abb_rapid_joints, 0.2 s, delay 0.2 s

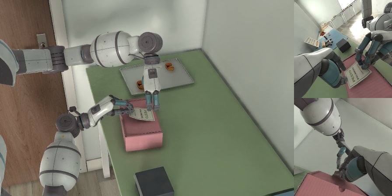R joints 28 -3 -72 100 -82 -68 83, 513 319 128, 88 17 -45, 47 -7 88, 0, tips 22 48 153, 30 64 155, 6 66 153. L joints 47 51 -23 100 93 -92 -61, 606 311 147, 1 0 -100, 3 100 0, 19, tips 21 -38 153, 30 -78 154, 6 -78 154. Torso joints 534. Base. Camera 361 -823 1154, 15 75 -64, 98 -19 1
T_ROB_R: MoveAbsJ [27.9,-3.4,-72.2,100.2,-81.8,-68.0,83.5], vmax, fine, tool0;
T_ROB_R: g_MoveTo 0.0;
T_ROB_R: Set_thumb [21.7,48.2,153.3];
T_ROB_R: Set_index [29.7,63.5,155.2];
T_ROB_R: Set_middle [6.3,66.0,153.3];
T_ROB_L: MoveAbsJ [47.4,50.6,-23.4,100.3,93.0,-92.2,-61.1], vmax, fine, tool0;
T_ROB_L: g_MoveTo 19.4;
T_ROB_L: Set_thumb [21.0,-38.1,153.0];
T_ROB_L: Set_index [30.1,-78.0,154.3];
T_ROB_L: Set_middle [5.8,-77.8,154.4];
Set_torso [533.8];
Set_base [0.0,0.0,0.0];

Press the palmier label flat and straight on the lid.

T_ROB_R: MoveAbsJ [28.0,-3.5,-72.2,101.0,-79.2,-68.8,81.7], vmax, fine, tool0;
T_ROB_R: Set_thumb [24.7,56.7,151.0];
T_ROB_R: Set_index [29.3,56.9,153.2];
T_ROB_R: Set_middle [6.5,63.6,152.2];
T_ROB_L: MoveAbsJ [43.8,50.9,-23.4,100.7,92.0,-89.7,-63.0], vmax, fine, tool0;
T_ROB_L: g_MoveTo 19.7;
T_ROB_L: Set_thumb [20.8,-37.8,153.0];
T_ROB_L: Set_index [30.1,-78.2,154.4];
T_ROB_L: Set_middle [5.8,-77.9,154.8];
Set_base [0.1,0.0,0.0];
